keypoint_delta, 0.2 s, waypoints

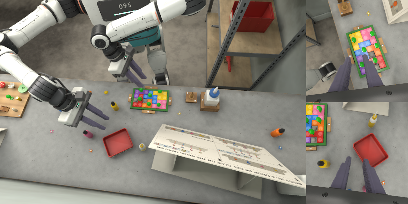R -240 694 220, 41 90 -12, -27 0 -96, 30. L -95 698 405, 41 90 -13, -29 -1 -96, 30. Base. Camera 1601, -6 92 40, 100 6 0

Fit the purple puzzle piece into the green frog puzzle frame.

R500500500 L517472513491500472508500530 B500500500
